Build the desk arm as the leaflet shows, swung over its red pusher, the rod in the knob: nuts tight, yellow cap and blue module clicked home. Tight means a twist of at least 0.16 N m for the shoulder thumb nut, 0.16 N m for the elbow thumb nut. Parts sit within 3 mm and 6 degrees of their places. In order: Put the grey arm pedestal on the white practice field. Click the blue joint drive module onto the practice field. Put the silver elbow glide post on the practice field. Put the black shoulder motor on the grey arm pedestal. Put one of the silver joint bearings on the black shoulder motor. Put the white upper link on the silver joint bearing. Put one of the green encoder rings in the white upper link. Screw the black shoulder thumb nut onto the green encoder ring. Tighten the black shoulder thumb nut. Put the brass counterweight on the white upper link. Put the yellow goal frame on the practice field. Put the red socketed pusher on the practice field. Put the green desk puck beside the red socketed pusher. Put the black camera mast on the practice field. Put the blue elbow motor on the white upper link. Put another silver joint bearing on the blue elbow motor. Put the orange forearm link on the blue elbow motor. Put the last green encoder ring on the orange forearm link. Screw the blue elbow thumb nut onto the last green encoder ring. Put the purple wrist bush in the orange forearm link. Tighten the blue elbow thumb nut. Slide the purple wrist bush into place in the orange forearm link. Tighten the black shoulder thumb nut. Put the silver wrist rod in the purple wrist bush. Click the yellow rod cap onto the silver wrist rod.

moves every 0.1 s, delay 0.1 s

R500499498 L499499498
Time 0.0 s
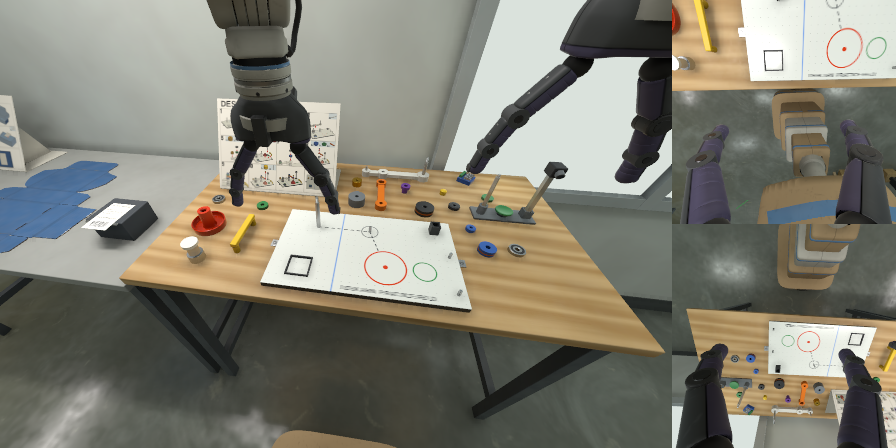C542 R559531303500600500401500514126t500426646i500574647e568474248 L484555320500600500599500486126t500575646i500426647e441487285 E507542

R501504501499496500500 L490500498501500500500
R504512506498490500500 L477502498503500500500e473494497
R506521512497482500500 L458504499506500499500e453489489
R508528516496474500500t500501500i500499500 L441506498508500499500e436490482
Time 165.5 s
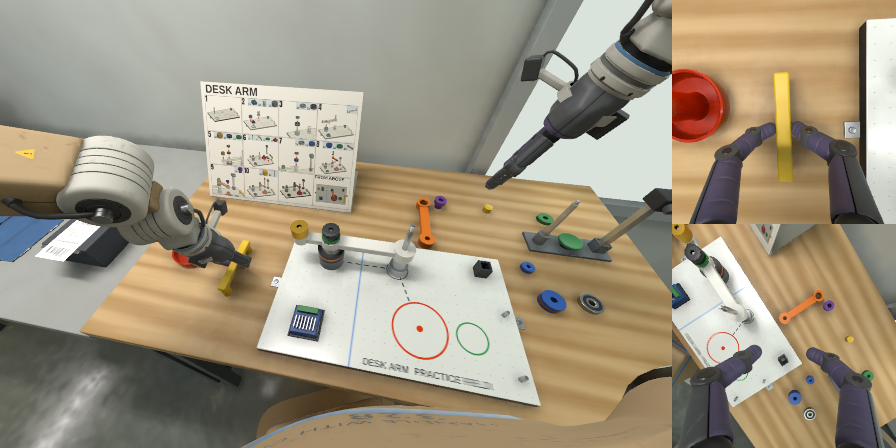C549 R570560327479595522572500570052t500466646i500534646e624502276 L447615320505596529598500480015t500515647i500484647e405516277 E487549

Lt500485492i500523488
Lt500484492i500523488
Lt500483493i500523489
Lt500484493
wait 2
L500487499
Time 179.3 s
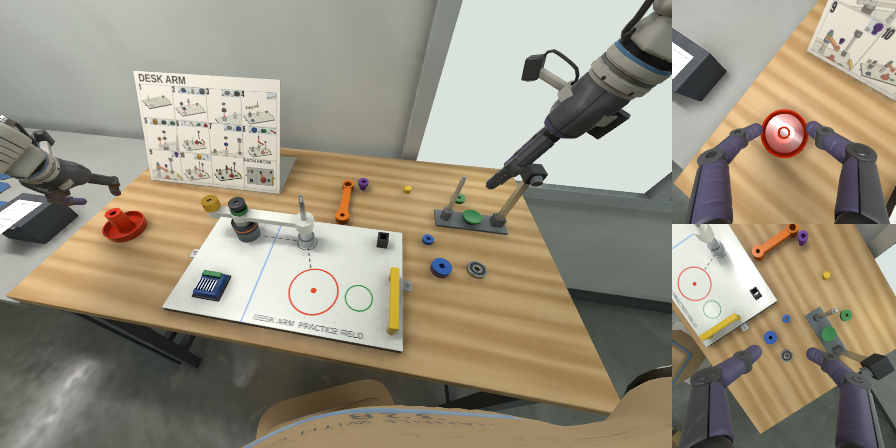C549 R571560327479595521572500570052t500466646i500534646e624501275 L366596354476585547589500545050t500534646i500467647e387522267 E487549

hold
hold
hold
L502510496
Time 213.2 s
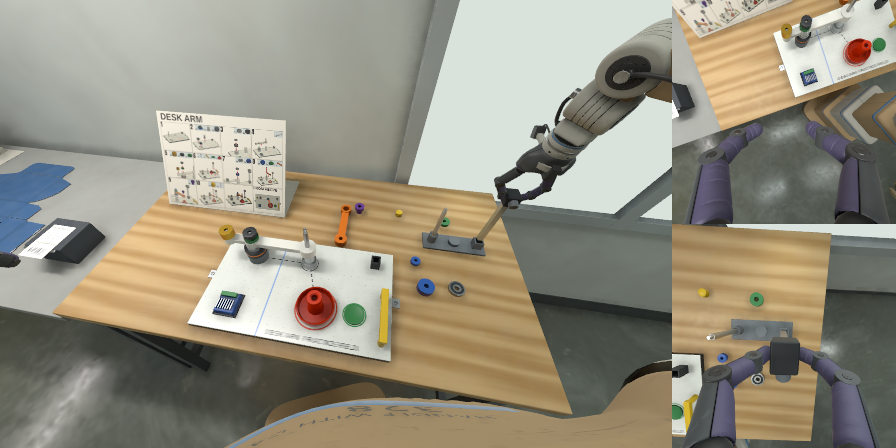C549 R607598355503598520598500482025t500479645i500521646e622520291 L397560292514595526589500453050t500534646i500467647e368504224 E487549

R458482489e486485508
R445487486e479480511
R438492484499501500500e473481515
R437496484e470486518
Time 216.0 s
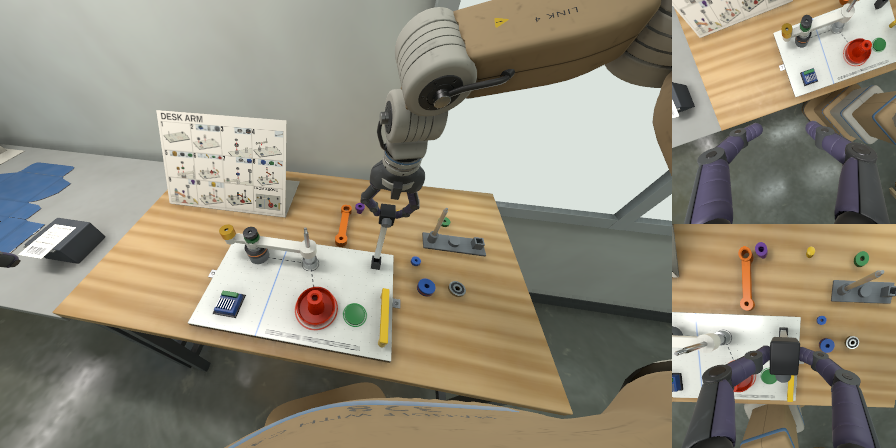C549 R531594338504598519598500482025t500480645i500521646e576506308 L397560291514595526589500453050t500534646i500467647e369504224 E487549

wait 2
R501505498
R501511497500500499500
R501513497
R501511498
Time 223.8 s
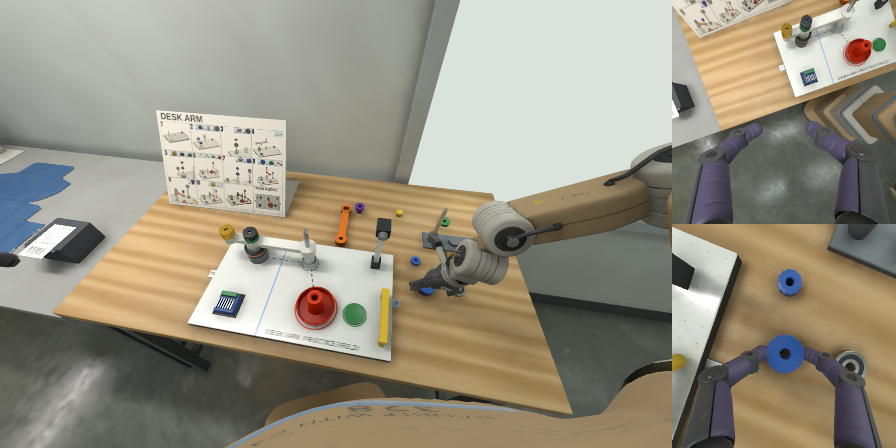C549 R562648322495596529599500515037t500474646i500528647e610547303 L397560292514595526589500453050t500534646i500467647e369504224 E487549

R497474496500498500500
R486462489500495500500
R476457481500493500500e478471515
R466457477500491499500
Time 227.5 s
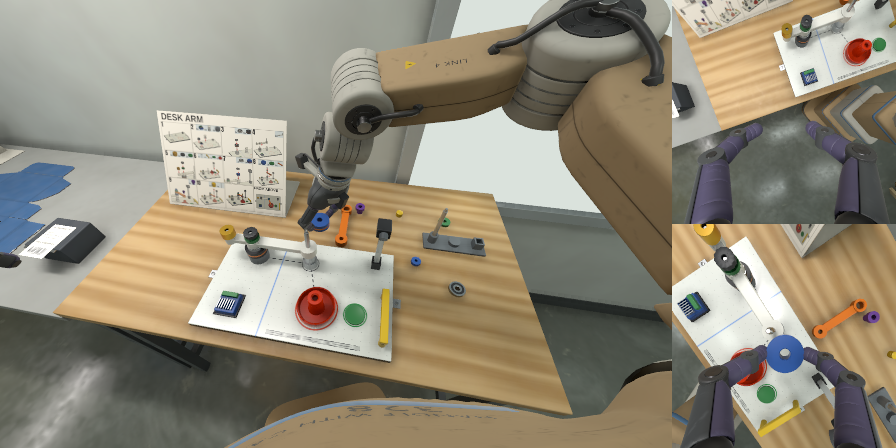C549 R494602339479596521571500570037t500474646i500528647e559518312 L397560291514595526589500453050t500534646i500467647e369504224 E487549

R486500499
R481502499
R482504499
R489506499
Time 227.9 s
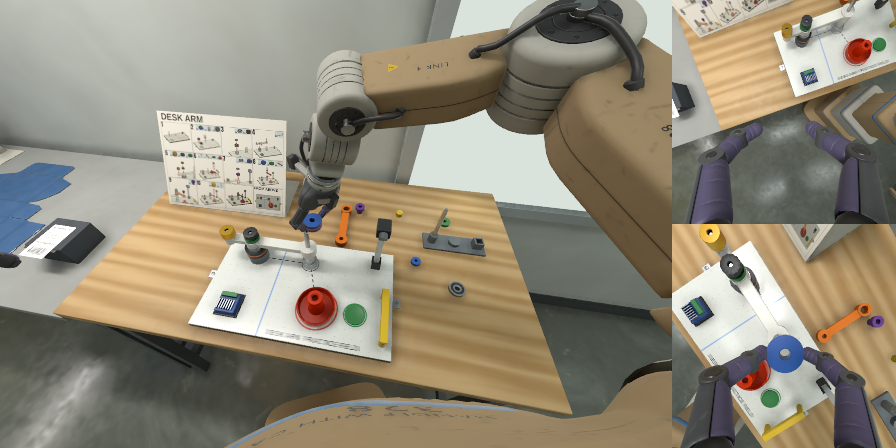C549 R489602339479596520571500570037t500474646i500528647e553519311 L397560291514595526589500453050t500534646i500467647e369504224 E487549

R496509499
R501509499
R502509499
R501511499
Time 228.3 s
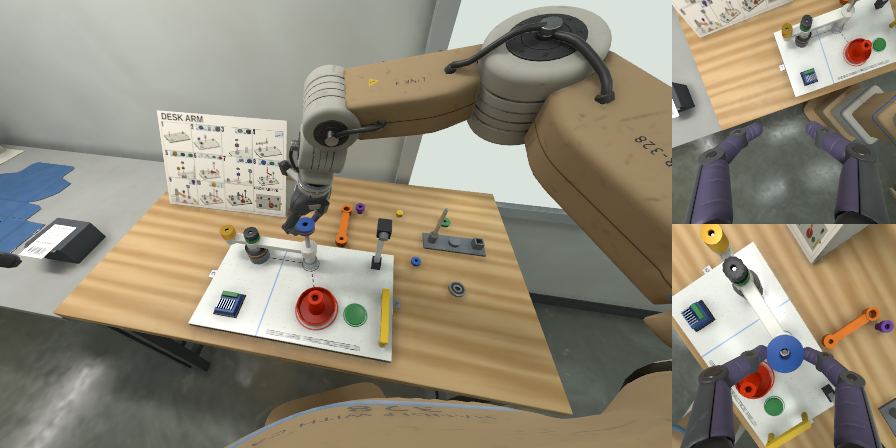C549 R486606340479596521571500570037t500474646i500528647e550522311 L397560292514595526589500453050t500534646i500467647e369504224 E487549

R501515499
R501519499
R501524498
R501524499
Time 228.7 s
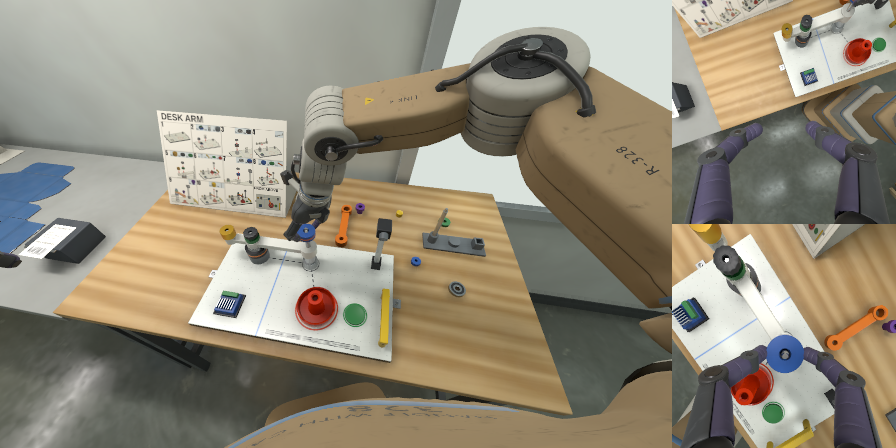C549 R486613340480596521571500570037t500474646i500528647e549526311 L397560291514595527589500453050t500534646i500467647e369504224 E487549

R502521499
R501513499
R501508499
hold
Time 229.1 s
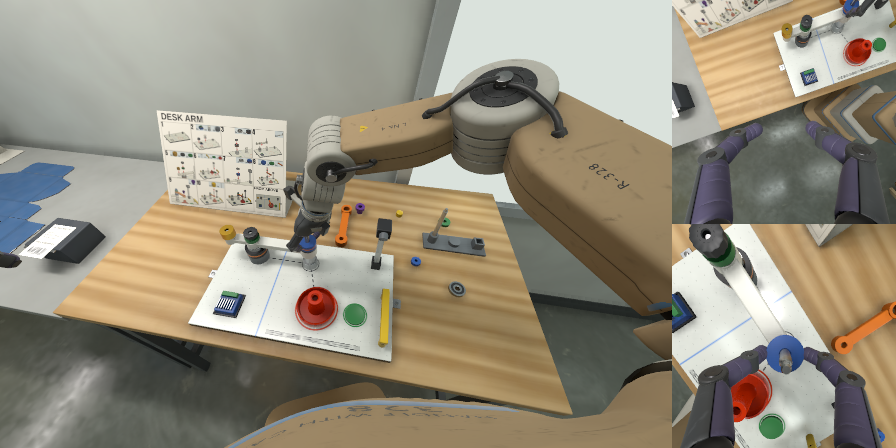C549 R485622340479596521571500570037t500474646i500528647e548532312 L397560291514595526589500453050t500534646i500467647e369504224 E487549

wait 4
Rt500508498i500486497
Rt500501500i500499500
Rt500498500i500502500
Rt500496500i500504500
Rt500489500i500509500
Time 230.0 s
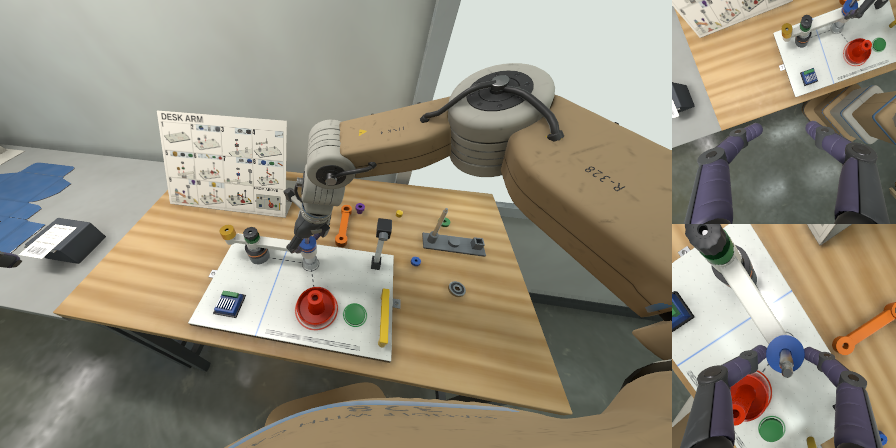C549 R485623340479596521571500570042t500472646i500531647e548533312 L397560292514595526589500453050t500534646i500467647e369504224 E487549

R502499499t500488500i500511500
Rt500492500i500506500
hold
hold
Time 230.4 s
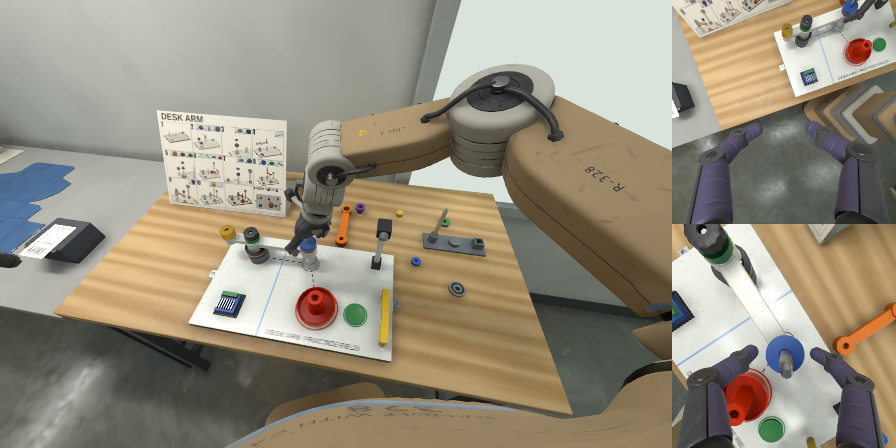C549 R486623340479596521571500570061t500461646i500539647e548533312 L397560291514595527589500453050t500534646i500467647e369504224 E487549

hold
R501493499
R501484498
R506479493500501500500
R514482483499503499500
R525489471498505498500
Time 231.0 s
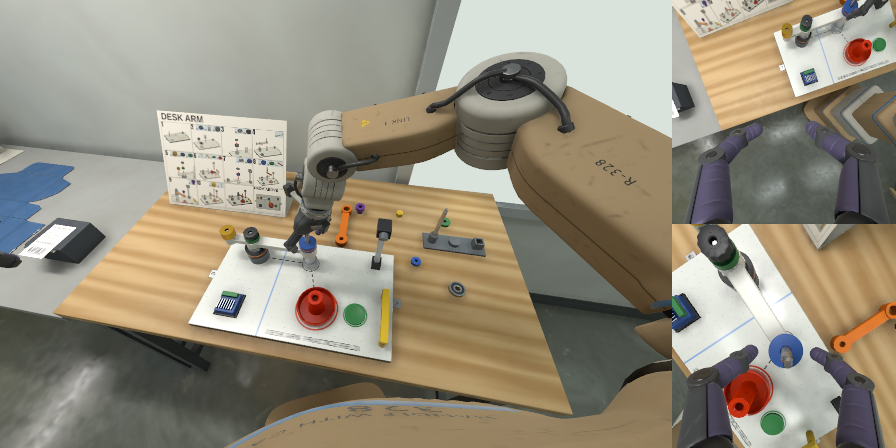C549 R487617338480596521572500569061t500461646i500539647e551528312 L397560291514595526589500453050t500534646i500467647e369504224 E487549

R538497461497507497500
R549502456497509497500t500502500i500496500
R554506459496510497500t500508499i500488498e529499504
R558510464495511496500t500504500i500495499e530500503
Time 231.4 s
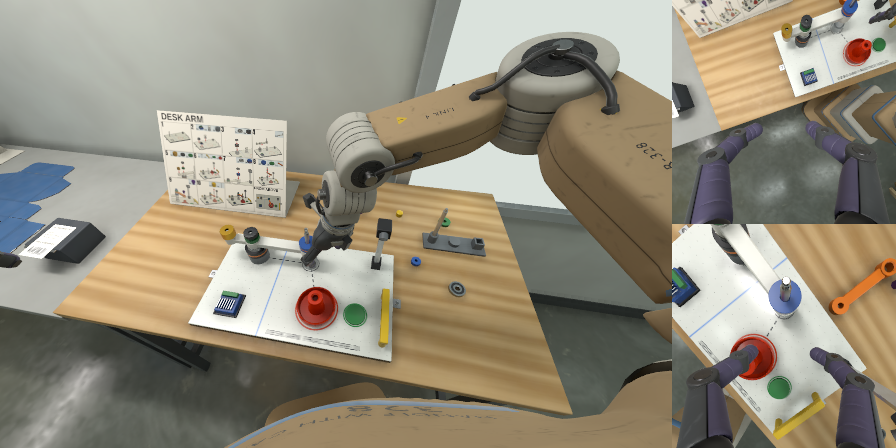C549 R500616324484597520578500562060t500462646i500538647e560526314 L397560292514595526588500453050t500534646i500467647e369504224 E487549

R561512470494512496500t500510498i500486497
R563513477494513496500t500498501i500504501
R565515483494513496500
R566516490493512496500
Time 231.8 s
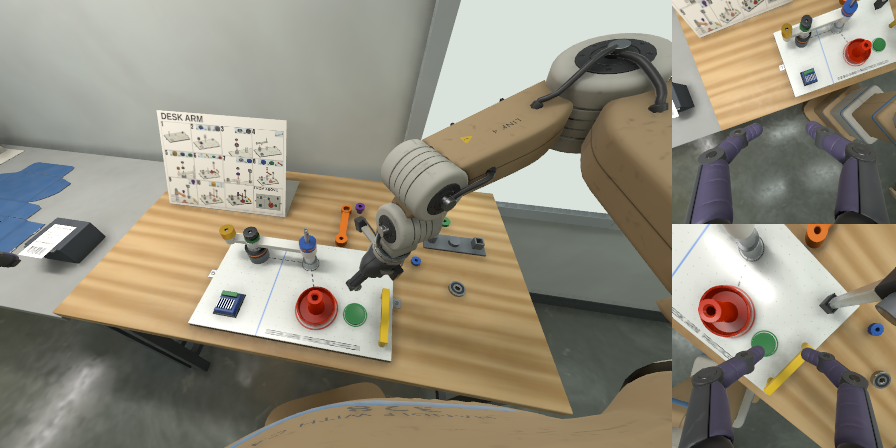C549 R525621311491598516588500548041t500470645i500527645e576527315 L397560292514595526588500453050t500534646i500467647e369504224 E487549

R566516497493512497500t500498500
R566516503494512497500
R567516509495512497500e557509475
R563515516495511498500e551505472
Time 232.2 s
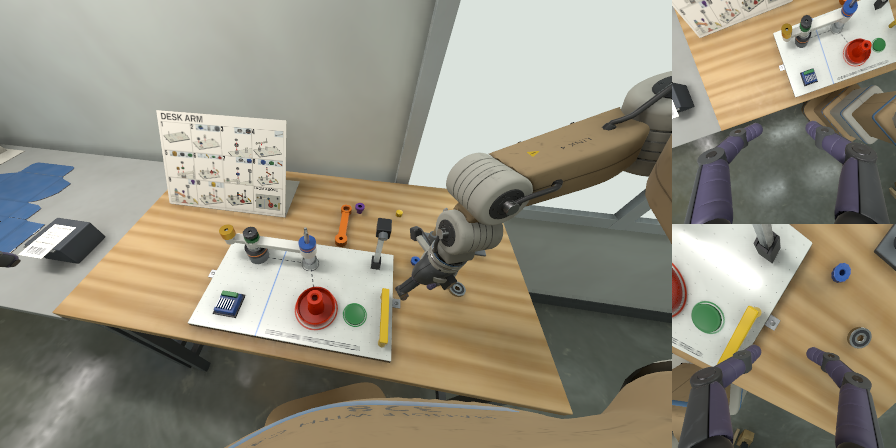C549 R552628309497600508595500532053t500465646i500535647e600533309 L397560292514595526589500453050t500534646i500467647e369504224 E487549

R562515522496510499500
R552512522497507499500
R540509520498505498500
R524504514499503499500
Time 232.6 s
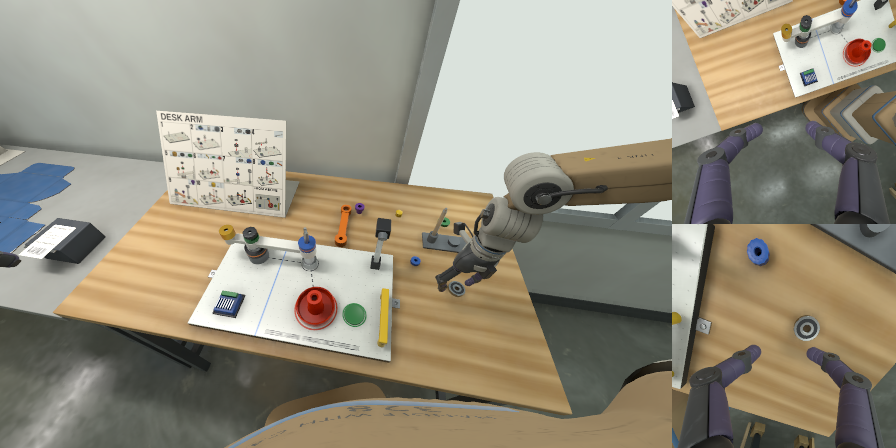C549 R577635317499600501598501518053t500465646i500535647e618536297 L397560292514595527589500453050t500534646i500467647e368504224 E487549

R510501506
hold
hold
hold
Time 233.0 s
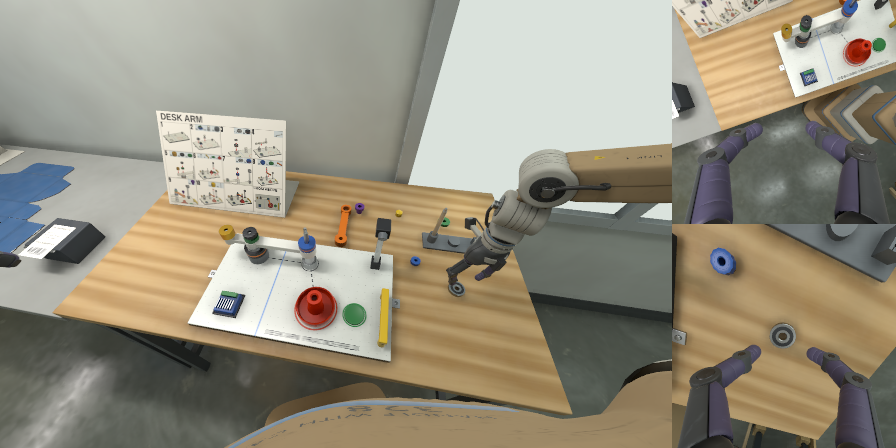C549 R584636321500600500599500515053t500465646i500535647e620536295 L397560292514595526589500453050t500534646i500467647e368504224 E487549

hold
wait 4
R499499499
hold
hold
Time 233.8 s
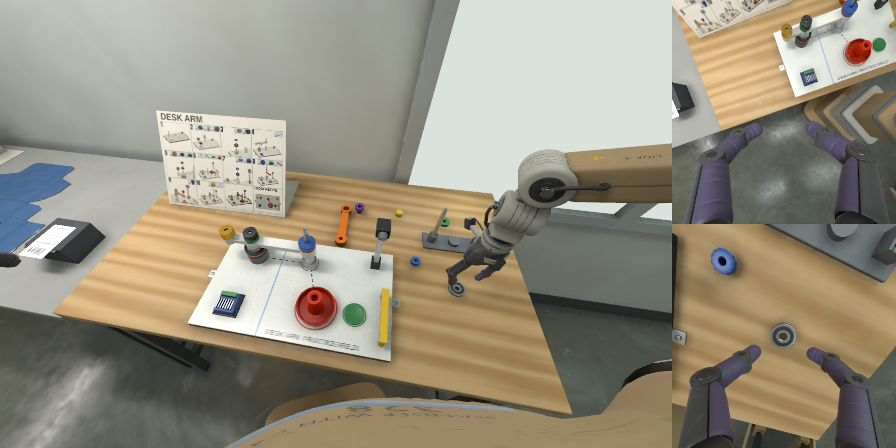C549 R583636321500600500599500515053t500465646i500535647e620536295 L397560292514595526589500453050t500534646i500467647e368504224 E487549

hold
R499510500
R499521501500501500500
R499525500
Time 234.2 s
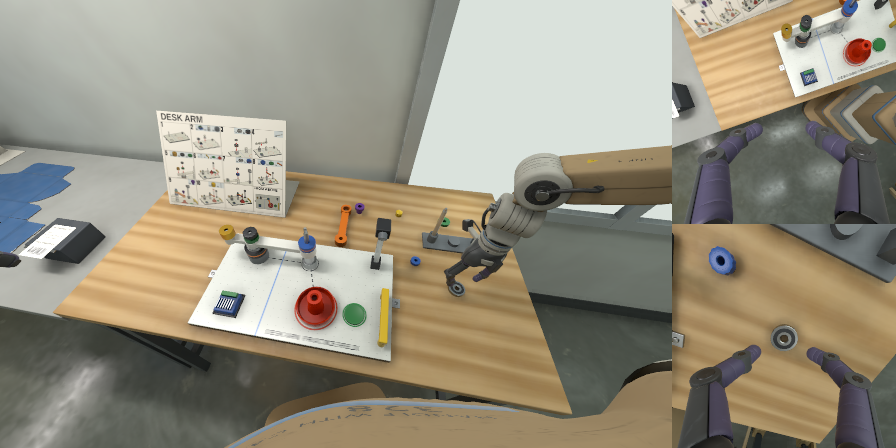C549 R583640321500600500599500515053t500465646i500535647e620537296 L397560292514595527589500453050t500534646i500467647e368504224 E487549

R500522499
R500516499500500500500
R500510499
R500504499
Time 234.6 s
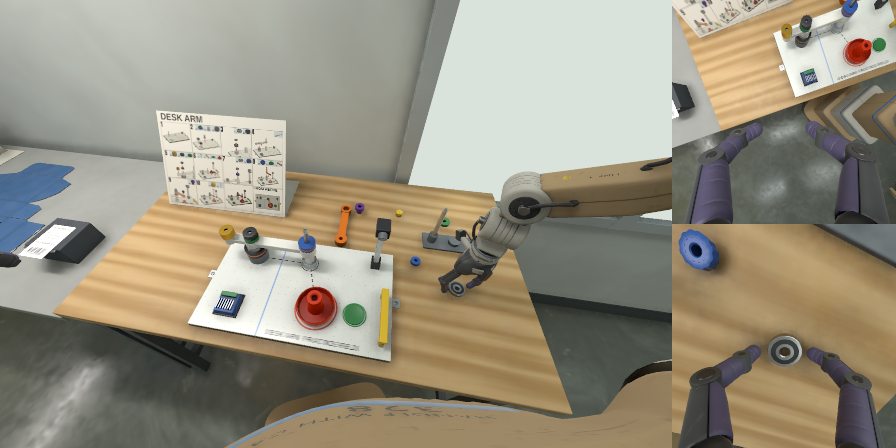C549 R583648321500600499599500515053t500465646i500535647e617542298 L397560292514595526589500453050t500534646i500467647e368504224 E487549

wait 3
Rt500499500
hold
hold
R500499499
R500498499t500505500i500495500
Rt500505500
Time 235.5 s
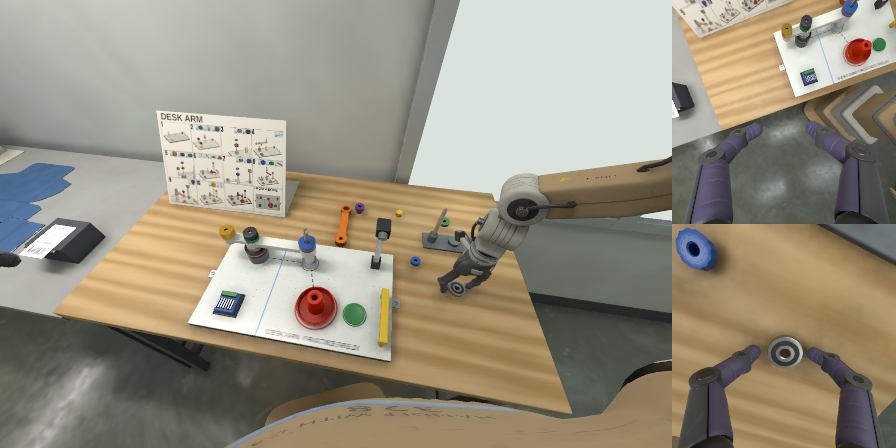C549 R583649321500600500599500515054t500464646i500535647e616543299 L397560292514595526589500453050t500534646i500467647e369504224 E487549

Rt500505500
Rt500505500i500495500
Rt500505500i500495500
Rt500505500i500495500
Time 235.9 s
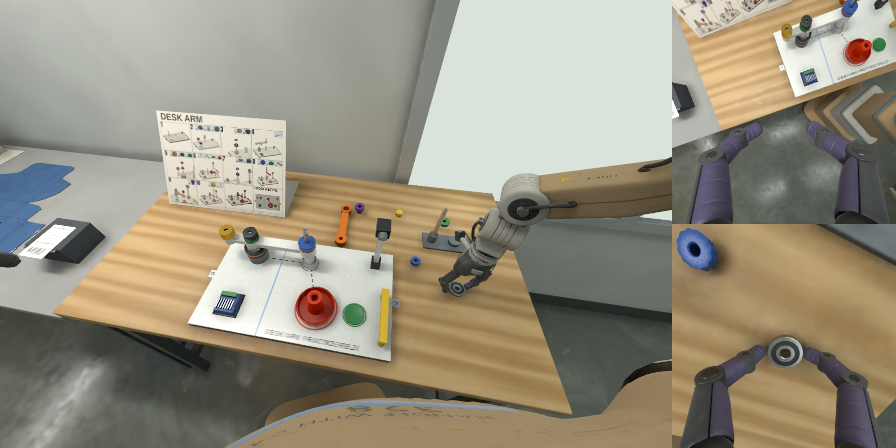C549 R583648321500600500599500515041t500471646i500529646e617543299 L397560292514595526589500453050t500534646i500467647e368504224 E487549

Rt500505500i500495500
Rt500502499i500497499
Rt500505498i500492498
Rt500508497i500487496
Ri500487496
Rt500509498i500486496
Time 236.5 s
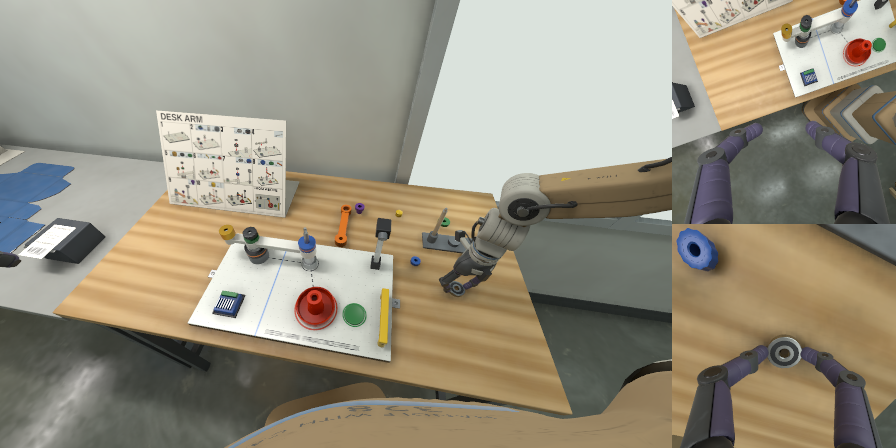C549 R583648321500600500599500515036t500474646i500527646e617543298 L397560292514595526589500453050t500534646i500467647e368504224 E487549

Ri500487497
hold
hold
R501488499
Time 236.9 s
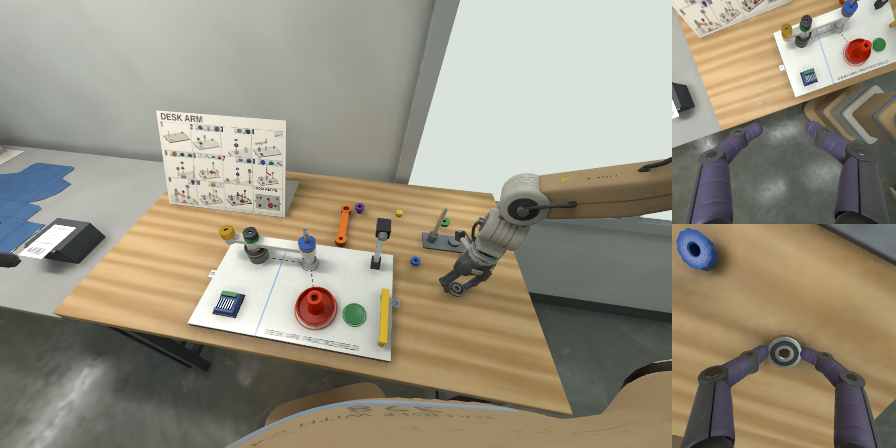C549 R583648321500600500599500515036t500474646i500527646e617543298 L397560292514595526589500453050t500534646i500467647e368504224 E487549

R501477499
R500464499
R499455499
R500449499
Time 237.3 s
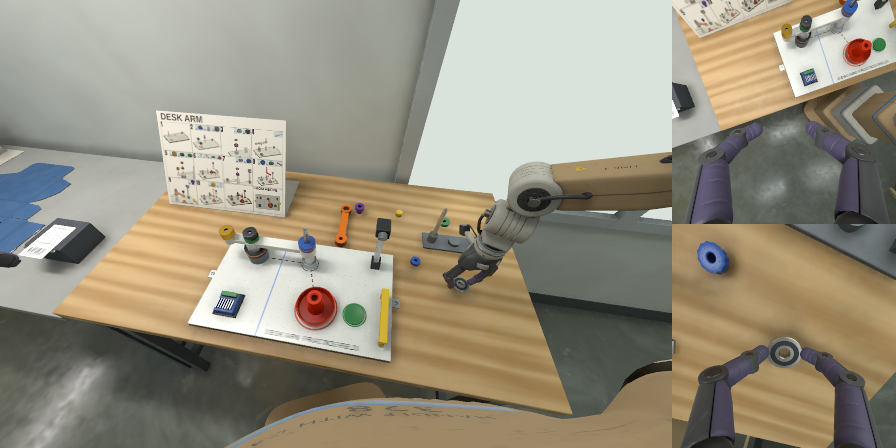C549 R583640321500600500599500515036t500474646i500527646e619539296 L397560292514595526589500453050t500534646i500467647e368504224 E487549

R500450499
R500459499
R500471500
R500484500
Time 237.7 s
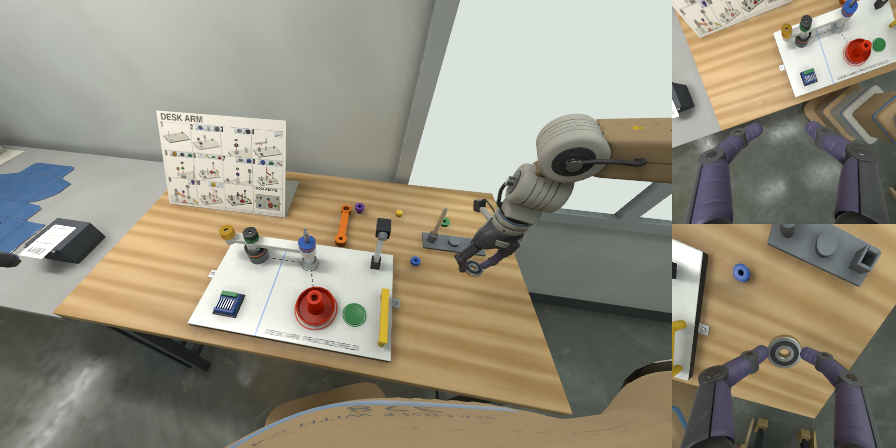C549 R583621321500600500599500515035t500474646i500527646e623530293 L397560292514595526589500453050t500534646i500467647e368504224 E487549

hold
hold
hold
B500499504
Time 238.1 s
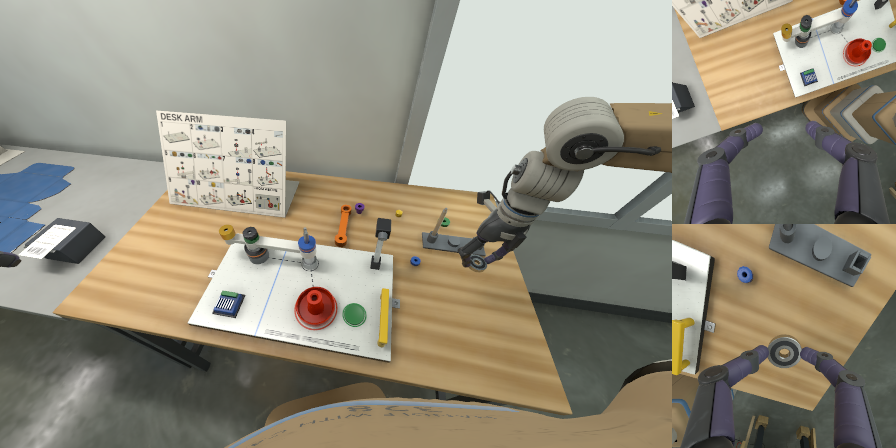C549 R583617321500600500599500515035t500474646i500527646e623529292 L397560292514595526589500453050t500534646i500467647e368504224 E487549

B500496515
B500491531
B501487546
B501483558
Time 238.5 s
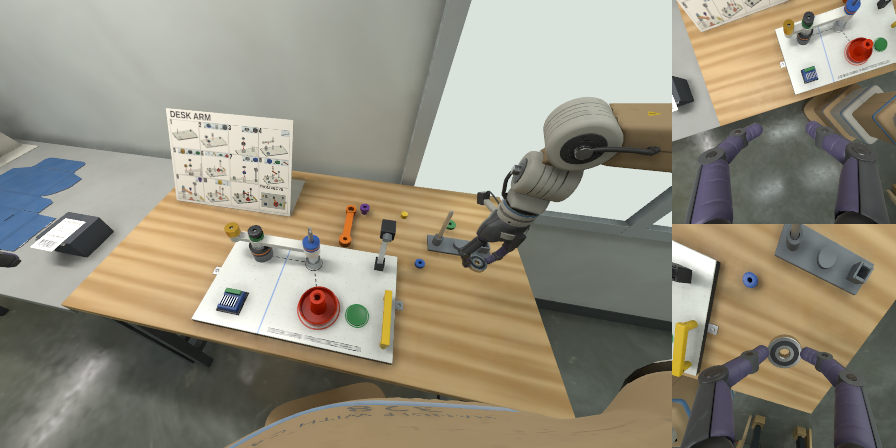C549 R583617321500600500599500515035t500474646i500527646e623529293 L397560292514595526589500453050t500534646i500467647e369504224 E487549

B502480567
B502479572
B501480570
B501481565
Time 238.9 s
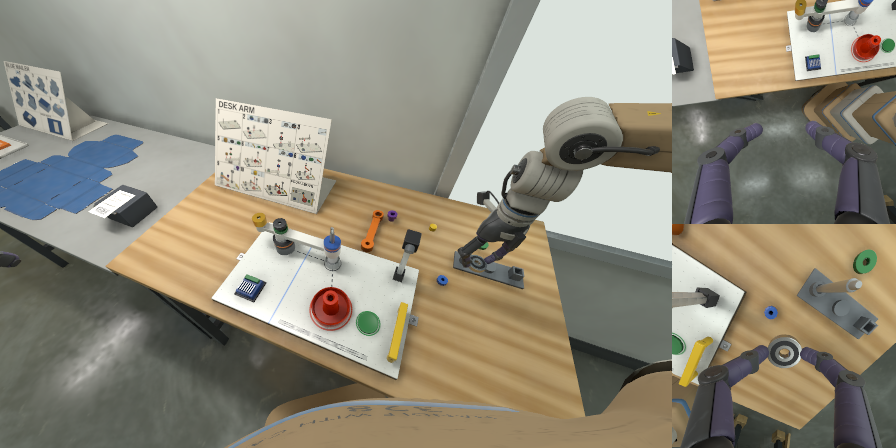C549 R583617321500600500599500515035t500474646i500527646e622529293 L397560292514595527589500453050t500534646i500467647e368504224 E487549

B501484556
B501488544
B501492529
B500496512
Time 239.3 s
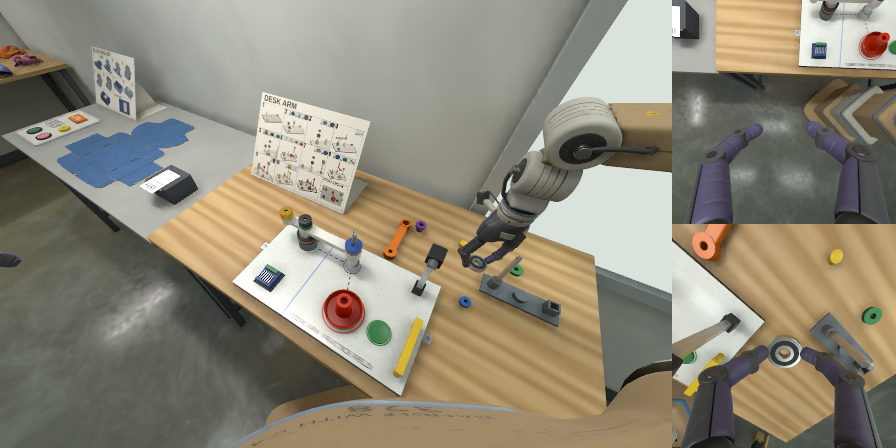C549 R583617321500600500599500515035t500474646i500527646e622529293 L397560292514595527589500453050t500534646i500467647e368504224 E487549

hold
hold
hold
hold
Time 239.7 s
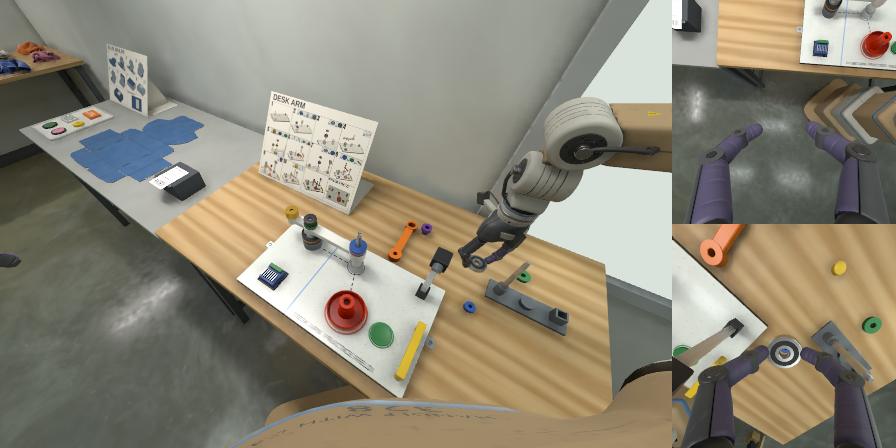C549 R583617321500600500599500515035t500474646i500527646e623529293 L397560292514595527589500453050t500534646i500467647e368504224 E487549

R500497500
R496486503e495488503
R490474508500501500500e487475507
R475467518500502500500e472470517
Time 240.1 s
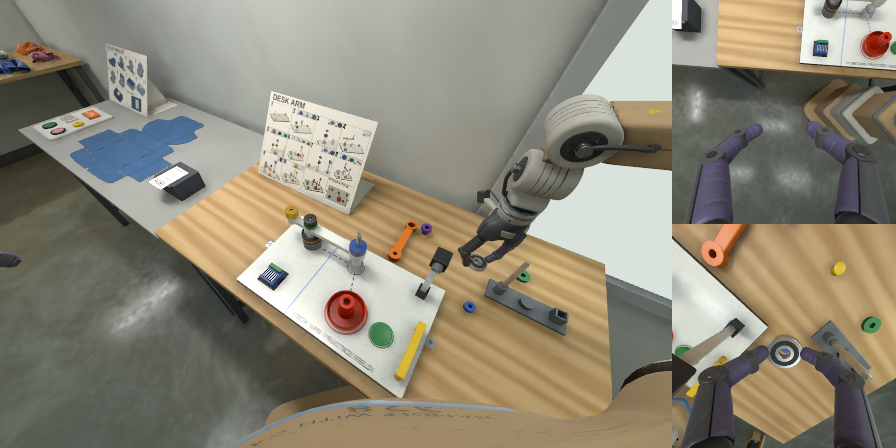C549 R582615322500600500599500515035t500474646i500527646e622527293 L397560292514595526589500453050t500534646i500467647e368504224 E487549

R459468528500503500500e458473526
R444475530500503500500e445475530
R438483525500503500500e440480527
R434489516501503500500e438490524
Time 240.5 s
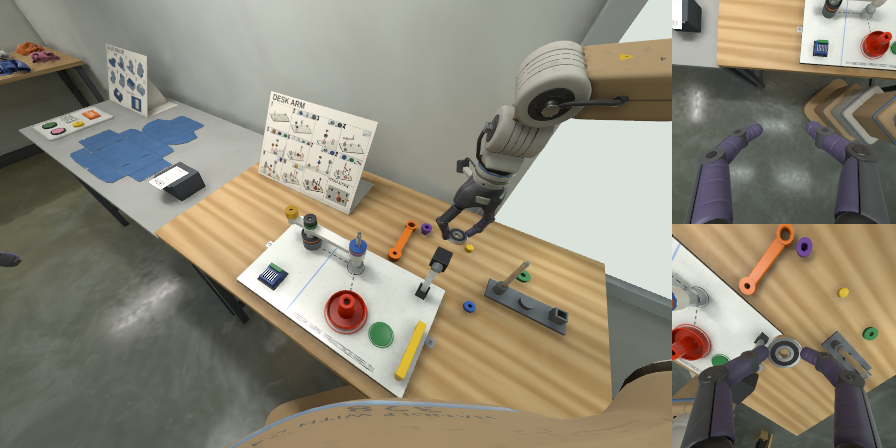C549 R567603332500600499599500511035t500474646i500527646e606515302 L397560292514595526589500454050t500534646i500467647e368504224 E487549

R432494507501503500500e439496519
R431499498501503501500
R435501491
R448502487500502501500
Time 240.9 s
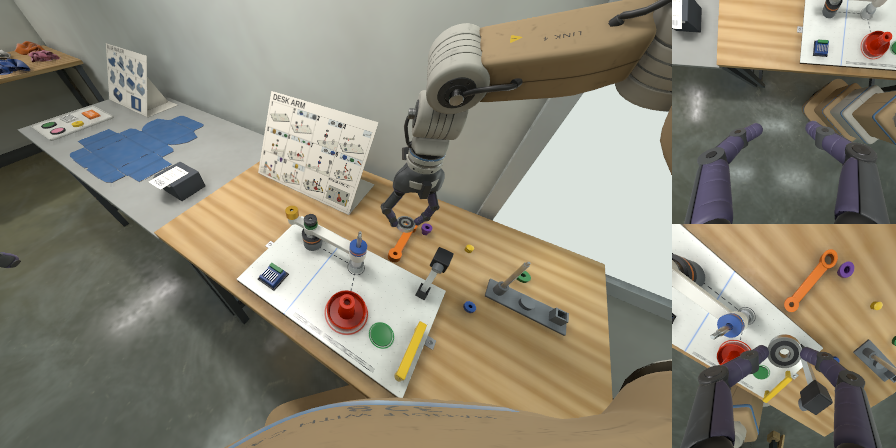C549 R538601337501600500600499506035t500474646i500527646e581512310 L397560291514595527589500454050t500534646i500467647e369504224 E487549

R464501486
R481500491
R495499496
hold
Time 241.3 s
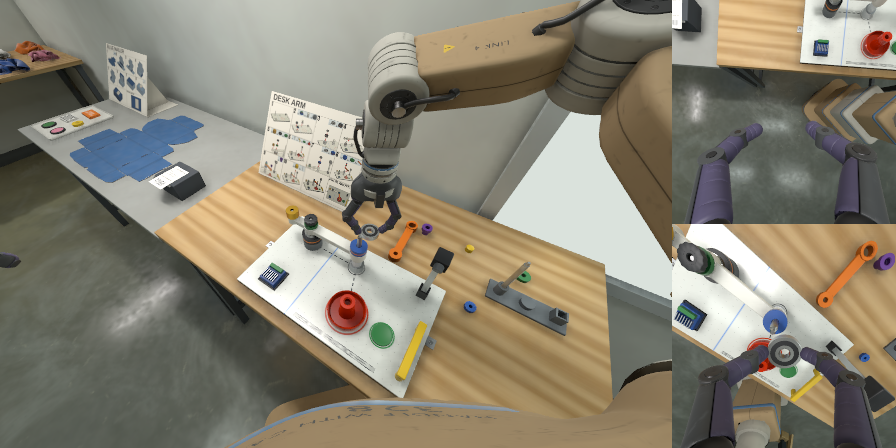C549 R521602333500600500600500505035t500474646i500527646e568514312 L397560291514595527589500454050t500534646i500467647e369504224 E487549

hold
hold
hold
hold
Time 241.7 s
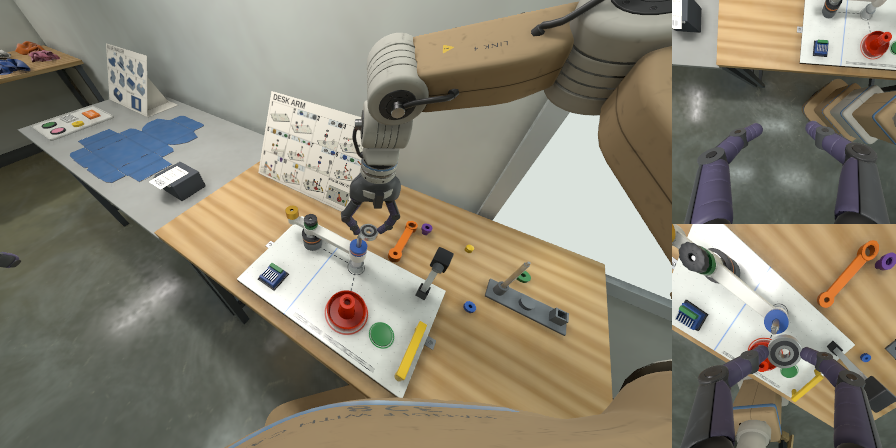C549 R521602333500600500600500505035t500474646i500527646e568514312 L397560291514595526589500453050t500534646i500467647e369504224 E487549

hold
R502499499
hold
R503499499
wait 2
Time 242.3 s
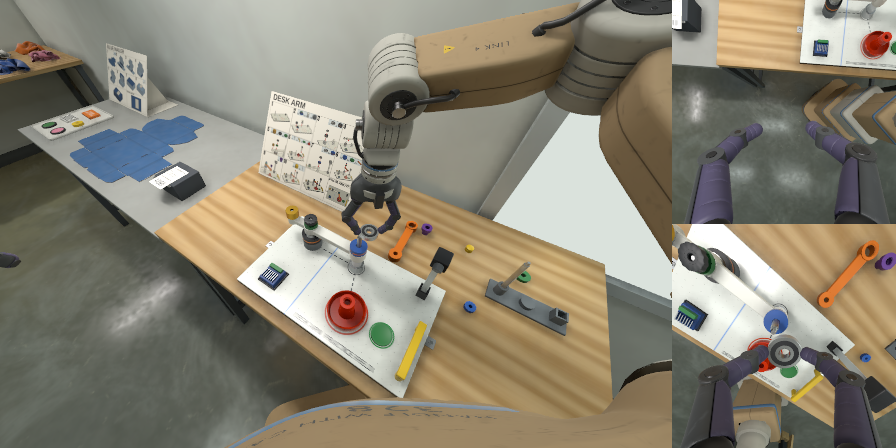C549 R521602333500600500600500505035t500474646i500527646e568514312 L397560291514595526589500453050t500534646i500467647e369504224 E487549

R502499499
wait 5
R495499504
R490501509
R490505510
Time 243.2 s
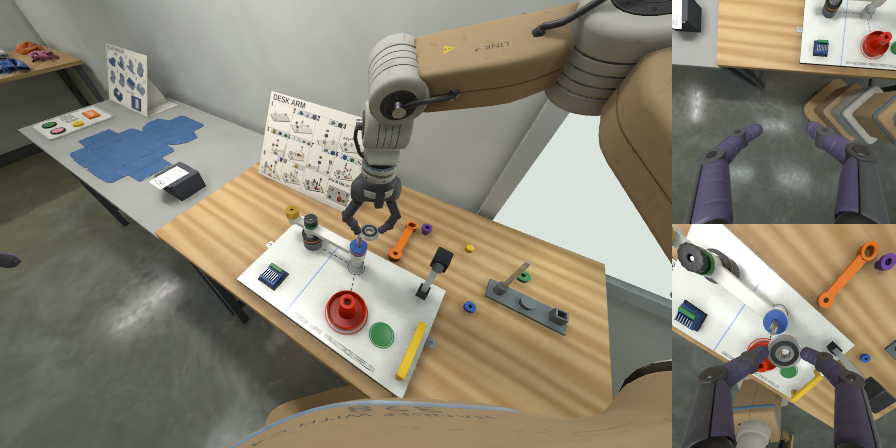C549 R521602334500600500600500505035t500474646i500527646e567514312 L397560291514595527589500453050t500534646i500467647e369504224 E487549

R492508507501500500500
R497508503
R500509500
R501508499
